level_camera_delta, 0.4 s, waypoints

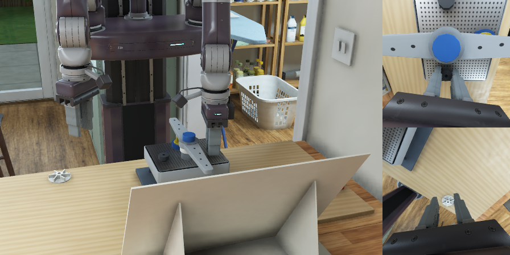R -249 463 1042, 0 100 1, -44 1 -90, 34. L 63 525 1074, 0 100 0, -13 0 99, 23. Base. Camera 1519, 1 40 92, 100 -2 0

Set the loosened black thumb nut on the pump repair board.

R500500500 L500497500500409501477 B500500500
